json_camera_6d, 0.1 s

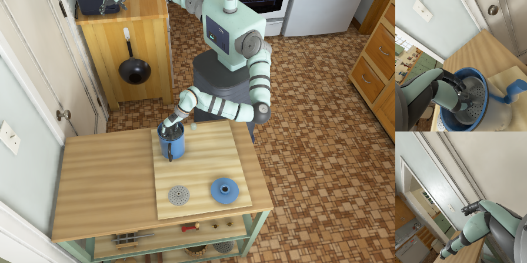R -372 -543 1289, 37 81 -45, -92 27 -28, 81, tips 13 -10 103, 18 89 104, 3 90 105. L -119 0 1278, -1 60 80, 86 -41 32, 25, tips 12 -20 105, 18 -57 105, 3 -58 105. Base. Camera 1168, 0 -60 -80
{"right": {"position": [-0.372, -0.543, 1.289], "rotation": [0.107, -0.523, -0.845, -0.922, 0.267, -0.282], "gripper": 0.081, "thumb": [0.013, -0.010, 0.103], "index": [0.018, 0.089, 0.104], "middle": [0.003, 0.090, 0.105]}, "left": {"position": [-0.119, 0.000, 1.278], "rotation": [-0.518, -0.687, 0.510, 0.856, -0.406, 0.321], "gripper": 0.025, "thumb": [0.012, -0.020, 0.105], "index": [0.018, -0.057, 0.105], "middle": [0.003, -0.058, 0.105]}, "base": [0.000, 0.000, 0.000]}

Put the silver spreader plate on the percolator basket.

{"right": {"position": [-0.372, -0.543, 1.289], "rotation": [0.107, -0.523, -0.845, -0.922, 0.266, -0.282], "gripper": 0.081, "thumb": [0.013, -0.010, 0.103], "index": [0.018, 0.089, 0.104], "middle": [0.003, 0.090, 0.105]}, "left": {"position": [-0.118, -0.020, 1.248], "rotation": [-0.529, -0.681, 0.506, 0.849, -0.415, 0.328], "gripper": 0.029, "thumb": [0.012, -0.018, 0.105], "index": [0.018, -0.060, 0.105], "middle": [0.003, -0.059, 0.105]}, "base": [0.000, 0.000, 0.000]}
